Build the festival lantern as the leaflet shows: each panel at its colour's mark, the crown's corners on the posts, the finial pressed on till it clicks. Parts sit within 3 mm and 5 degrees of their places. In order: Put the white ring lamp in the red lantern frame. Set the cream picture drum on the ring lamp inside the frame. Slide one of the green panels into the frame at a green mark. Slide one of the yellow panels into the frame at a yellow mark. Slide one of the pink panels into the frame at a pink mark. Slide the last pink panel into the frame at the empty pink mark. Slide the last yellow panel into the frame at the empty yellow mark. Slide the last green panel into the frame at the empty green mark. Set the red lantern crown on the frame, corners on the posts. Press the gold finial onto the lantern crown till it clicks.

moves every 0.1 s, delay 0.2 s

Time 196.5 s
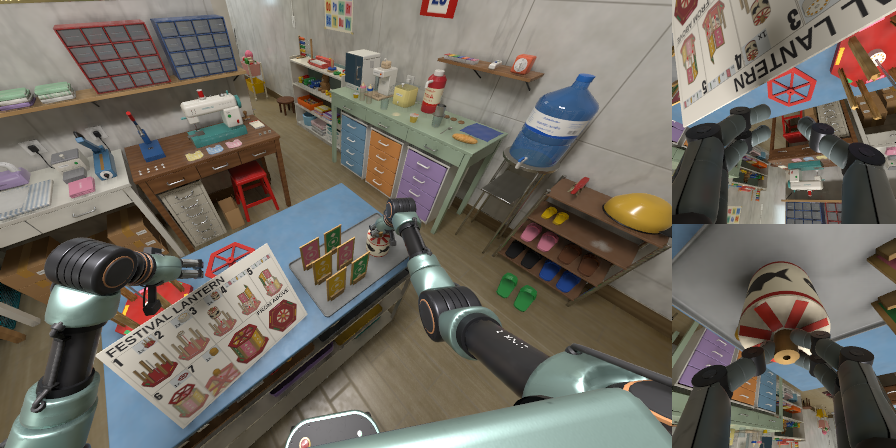C547 R540667399493591542401500484012t500485644i512514646m488514647e552613295 L405622325493587549401500485026t500522645i512479647m488480646e393620235

R483453500500497501500
R476454500499496501500
R473454501499495500500
R471453501500494501500
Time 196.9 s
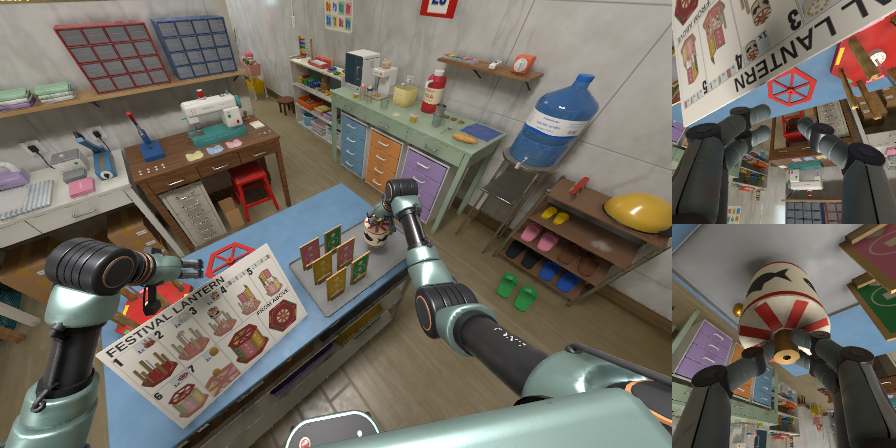C547 R531646400490591541402499479011t500485644i512514646m488514647e549611298 L405622325493587549401500485026t500522645i512479647m488480646e393620235

R472454500500494501500
R473455500499495501500
R475457500499495501500t500529484m500475488
R478463499499495501500
